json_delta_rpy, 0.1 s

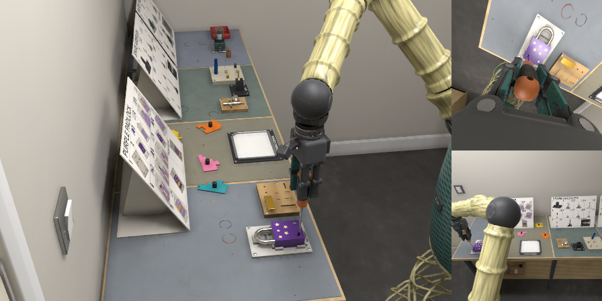R 573 131 191, -1 2 -100, 38 -92 -3, 31. Base. Camera 679 1081 930, 7 -83 -56, -100 -8 -1

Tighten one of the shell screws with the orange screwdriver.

{"arm": {"position": {"x": 0.1, "y": 0.4, "z": -0.1}, "rotation": {"roll": 0.0, "pitch": -0.1, "yaw": -3.8}, "grip": 0.19}}
